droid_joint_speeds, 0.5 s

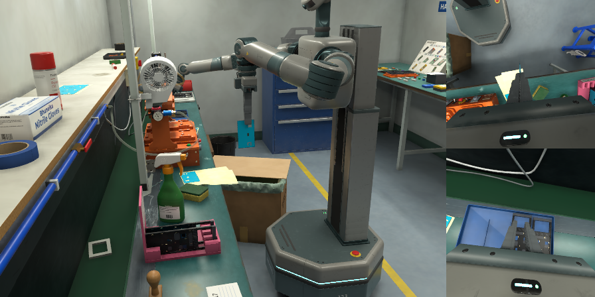R joints 74 58 -78 46 94 -52 -17, 772 -691 73, 53 0 -85, 1 -100 0, 20. L joints 95 66 -78 130 102 -102 -116, 444 337 238, 0 1 -100, 1 100 1, 0. Torso joints 629. Base. Camera 692 1726 632, -10 -94 -33, -99 12 -3

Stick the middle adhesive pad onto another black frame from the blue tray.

[-0.08, -0.19, 0.09, -0.38, 0.11, 0.05, -0.27, 0.84, 0.00, 0.00, 0.00, 0.00, 0.00, 0.00, 0.00, 0.99, 0.000, 0.000, 0.000, 0.000]
